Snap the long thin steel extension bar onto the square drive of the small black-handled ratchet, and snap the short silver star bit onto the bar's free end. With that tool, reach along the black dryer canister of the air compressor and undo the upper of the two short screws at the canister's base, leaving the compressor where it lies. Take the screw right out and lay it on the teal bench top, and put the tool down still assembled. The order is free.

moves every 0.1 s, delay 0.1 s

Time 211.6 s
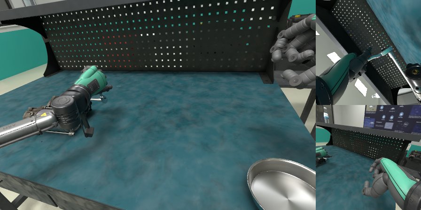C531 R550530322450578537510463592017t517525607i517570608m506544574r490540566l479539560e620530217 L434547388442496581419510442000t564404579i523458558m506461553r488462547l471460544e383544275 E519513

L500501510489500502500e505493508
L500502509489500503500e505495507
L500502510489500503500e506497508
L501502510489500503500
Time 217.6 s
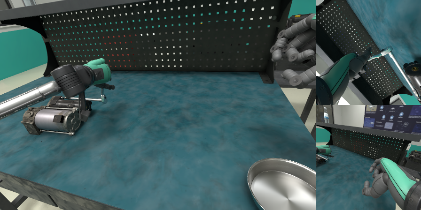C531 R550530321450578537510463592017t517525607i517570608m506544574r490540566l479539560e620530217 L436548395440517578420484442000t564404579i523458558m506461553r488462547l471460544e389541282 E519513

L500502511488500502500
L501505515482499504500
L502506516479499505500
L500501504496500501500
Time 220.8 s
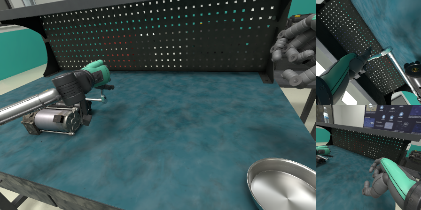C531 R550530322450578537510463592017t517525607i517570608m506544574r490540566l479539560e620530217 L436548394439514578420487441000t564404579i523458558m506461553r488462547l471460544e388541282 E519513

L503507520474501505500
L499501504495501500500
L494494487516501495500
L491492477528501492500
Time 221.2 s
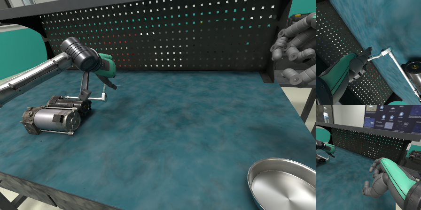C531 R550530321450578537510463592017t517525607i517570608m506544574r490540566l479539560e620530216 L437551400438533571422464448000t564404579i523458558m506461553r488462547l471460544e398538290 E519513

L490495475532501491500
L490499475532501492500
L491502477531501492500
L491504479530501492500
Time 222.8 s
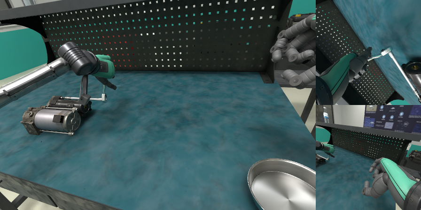C531 R550530322450578537510463592017t517525607i517570608m506544574r490540566l479539560e620530216 L437550399439528574421471445000t564404579i523458558m506461553r488462547l471460544e395539288 E519513

L491499475532501492500
L491502477531501492500
L491504478530501492500
L494504488517501496500
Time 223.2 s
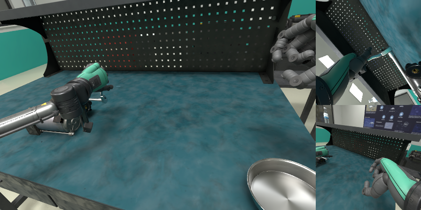C531 R550530322450578537510463592017t517525607i517570608m506544574r490540566l479539560e620530217 L434547387441495581420513442000t564404579i523458558m506461553r488462547l471460544e383544274 E519513

L499500507494501502500
L502498521476500506500
L503500526469499507500e513492519
L503502527468500507500e520490526
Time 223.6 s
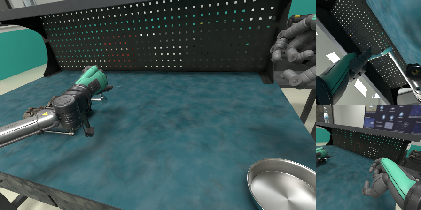C531 R550530322450578537510463592017t517525607i517570608m506544574r490540566l479539560e620530217 L435547389441499581419506441000t564404579i523458558m506461553r488462547l471460544e384544276 E519513

L504504526467501507500e527487531
L504507524468501507500
L503507519473501506500
L500501503494501501500
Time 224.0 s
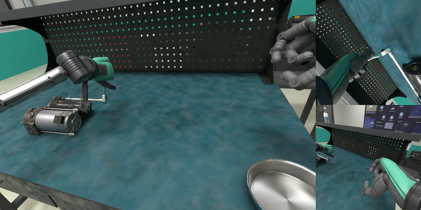C531 R550530322450578537510463592017t517525607i517570608m506544574r490540566l479539560e620530217 L437550400438529573422470446000t564404579i523458558m506461553r488462547l471460544e396540289 E519513

L495494487516501496500
L491492477528501493500
L490495474532501492500
R499500500 L491499475532501492500
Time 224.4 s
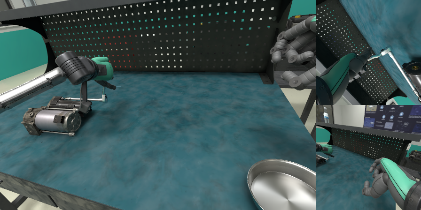C531 R550530322450578537510463592017t517525607i517570608m506544574r490540566l479539560e620530217 L437549397439521577421480442000t564404579i523458558m506461553r488462547l471460544e391541285 E519513

L491502477531501493500
L491505478530501493500
L494504488
L499500507494501502500
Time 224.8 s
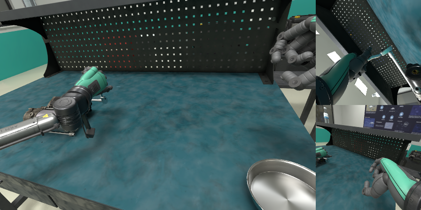C531 R550530322450578537510463592017t517525607i517570608m506544574r490540566l479539560e620530217 L434547386441491580420517443000t564404579i523458558m506461553r488462547l471460544e383545274 E519513

L502498521476500506500
L503500525469500507500
L504502527467500508500e520489527
L504504527467500508500
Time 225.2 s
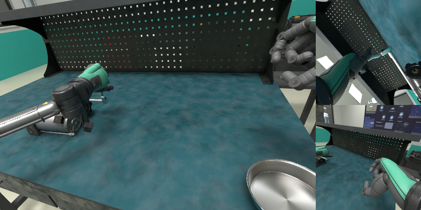C531 R550530322450578537510463592017t517525607i517570608m506544574r490540566l479539560e620531217 L436548393440511579420493441000t564404579i523458558m506461553r488462547l471460544e389542282 E519513

L504507525468501507500
L504508520472501506500
L502505511482501504500
hold
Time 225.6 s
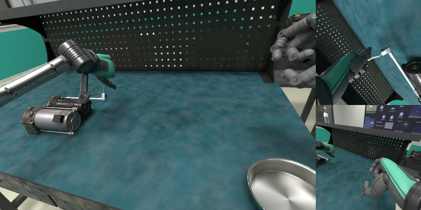C531 R550530321450578537510463592017t517525607i517570608m506544574r490540566l479539560e620530216 L438551402437537569423461450000t564404579i523458558m506461553r488462547l471460544e401538293 E519513

hold
hold
L497496492512501497500
L494492483524501494500
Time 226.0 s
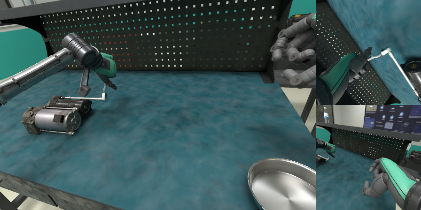C531 R550530321450578537510463592017t517525607i517570608m506544574r490540566l479539560e620530216 L438551402437538568423459451000t564404579i523458558m506461553r488462547l471460544e402538293 E519513

L492493476530501493500
L491496475532500492500
L491499475532501492500
L492502476532501493500
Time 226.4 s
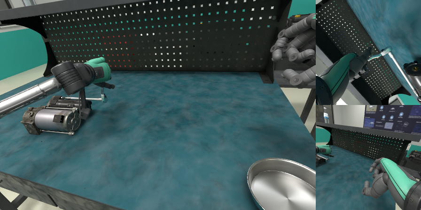C531 R550530321450578537510463592017t517525607i517570608m506544574r490540566l479539560e620530217 L436547394440514579420490441000t564404579i523458558m506461553r488462547l471460544e388542281 E519513

L492505478530501493500
L494505485521501495500
L497503497506501499500
L499500506495500502500
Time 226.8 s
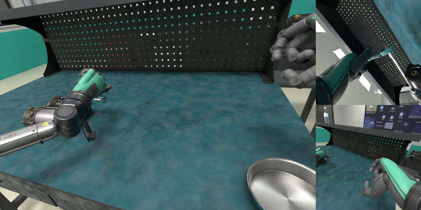C531 R550530322450578537510463592017t517525607i517570608m506544574r490540566l479539560e620530217 L434547384442487580419522445000t564404579i523458558m506461553r488462547l471460544e382545273 E519513

L500499509491500502500
L500499510490500502500
L500499509490500503500
L500500509490500503500e503494505
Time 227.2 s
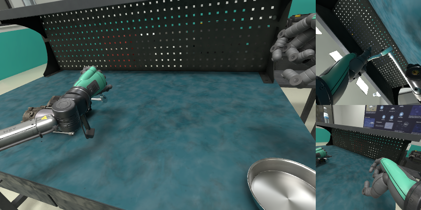C531 R550530321450578537510463592017t517525607i517570608m506544574r490540566l479539560e620530217 L434547387442494581419514443000t564404579i523458558m506461553r488462547l471460544e383544274 E519513

L500500509490500502500
L500501509489500502500
L500502509489500503500
L501502510489500503500
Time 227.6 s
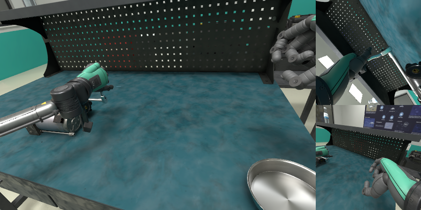C531 R550530322450578537510463592017t517525607i517570608m506544574r490540566l479539560e620530217 L435547390441504581419502441000t564404579i523458558m506461553r488462547l471460544e385543277 E519513

L501502510489500503500
L500502510489500502500
L500501509489500502500
L500501509488500503500
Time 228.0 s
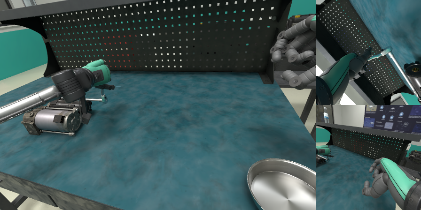C531 R550530322450578537510463592017t517525607i517570608m506544574r490540566l479539560e620530217 L436548394440514579420489442000t564404579i523458558m506461553r488462547l471460544e388542281 E519513

L501502510489501503500
L501502510488500503500
L502505514481500504500
L503507516479500505500
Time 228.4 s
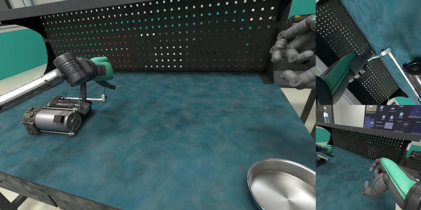C531 R550530322450578537510463592017t517525607i517570608m506544574r490540566l479539560e620530217 L437549398439525575421475444000t564404579i523458558m506461553r488462547l471460544e393540286 E519513

L500502504496500501500
L496495488517501496500
L492493477528501493500
L491496474532501492500
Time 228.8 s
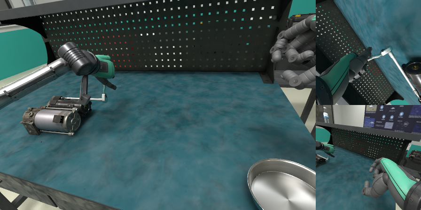C531 R550530322450578537510463592017t517525607i517570608m506544574r490540566l479539560e620530216 L437549398439525575421476444000t564404579i523458558m506461553r488462547l471460544e391541284 E519513

L491499475533501492500
L492502477532501493500
L492505479530500493500
L495504489517501496500
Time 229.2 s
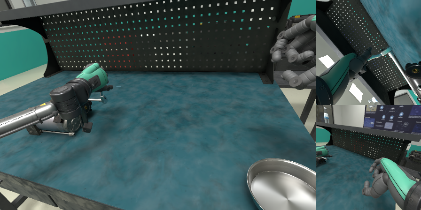C531 R550530322450578537510463592017t517525607i517570608m506544574r490540566l479539560e620530217 L435547388441498581419508442000t564404579i523458558m506461553r488462547l471460544e384544275 E519513

L499500507494500502500
L502498517482499505500
L502499515484500504500e506492510
L501501511487501503500e505493508
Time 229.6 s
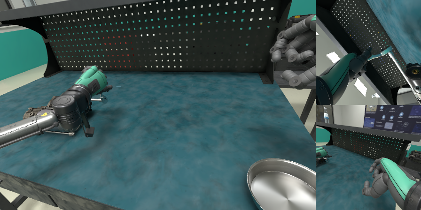C531 R550530322450578537510463592017t517525607i517570608m506544574r490540566l479539560e620530217 L435547388441498581419509441000t564404579i523458558m506461553r488462547l471460544e384545275 E519513

L500501509489500503500
L500502510489500503500
L500502510489500502500
L500502510489500502500
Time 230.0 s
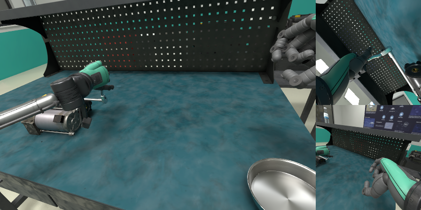C531 R550530322450578537510463592017t517525607i517570608m506544574r490540566l479539560e620530217 L436548392441509580419495441000t564404579i523458558m506461553r488462547l471460544e386542279 E519513

L500501510489500502500
L501502510489500503500
L501502510489500503500
L501502510488500503500
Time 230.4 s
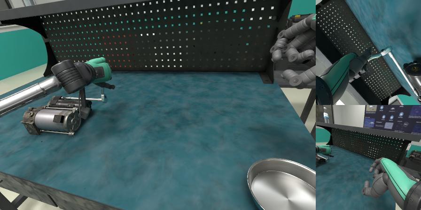C531 R550530322450578537510463592017t517525607i517570608m506544574r490540566l479539560e620530217 L437549396440521577420480443000t564404579i523458558m506461553r488462547l471460544e392541285 E519513

L502505515482500504500
L503506516479500505500
L500501504496500501500
L496495488517500496500
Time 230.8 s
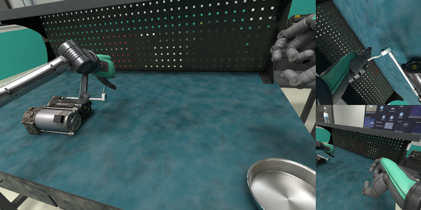C531 R550530322450578537510463592017t517525607i517570608m506544574r490540566l479539560e620530217 L438551401438535570422463449000t564404579i523458558m506461553r488462547l471460544e399539292 E519513

L492493477529501493500
L491495475532501492500
L491499475533501492500
L492502477532501492500
